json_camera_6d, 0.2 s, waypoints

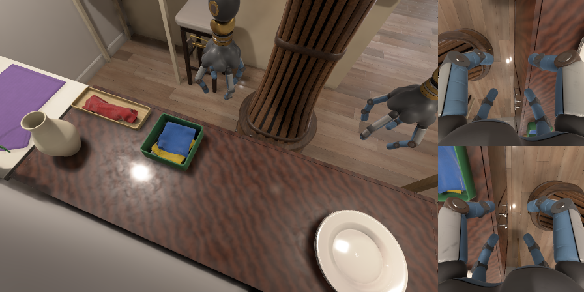R 5 -230 775, -3 49 87, 92 -34 22, 93, tips 0 -56 179, 56 0 179, 0 56 179, -56 0 179. L 537 -52 692, -9 49 87, 39 82 -42, 99, tips 0 59 179, 59 0 179, 0 -59 179, -59 0 179. Base. Camera 745, 2 -47 -88
{"right": {"position": [0.005, -0.230, 0.775], "rotation": [-0.401, -0.805, 0.437, 0.916, -0.337, 0.220], "gripper": 0.093, "thumb": [0.000, -0.056, 0.179], "index": [0.056, 0.000, 0.179], "middle": [0.000, 0.056, 0.179], "ring": [-0.056, 0.000, 0.179]}, "left": {"position": [0.537, -0.052, 0.692], "rotation": [0.915, -0.305, 0.264, 0.393, 0.817, -0.422], "gripper": 0.099, "thumb": [0.000, 0.059, 0.179], "index": [0.059, 0.000, 0.179], "middle": [0.000, -0.059, 0.179], "ring": [-0.059, 0.000, 0.179]}, "base": [0.000, 0.000, 0.000]}

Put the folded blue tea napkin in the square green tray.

{"right": {"position": [0.013, -0.236, 0.778], "rotation": [-0.401, -0.800, 0.446, 0.916, -0.334, 0.224], "gripper": 0.098, "thumb": [0.000, -0.059, 0.179], "index": [0.060, 0.000, 0.179], "middle": [0.000, 0.059, 0.179], "ring": [-0.059, 0.000, 0.179]}, "left": {"position": [0.537, -0.051, 0.692], "rotation": [0.915, -0.304, 0.265, 0.393, 0.817, -0.421], "gripper": 0.099, "thumb": [0.000, 0.059, 0.179], "index": [0.060, 0.000, 0.179], "middle": [0.000, -0.060, 0.179], "ring": [-0.059, 0.000, 0.179]}, "base": [0.000, 0.000, 0.000]}
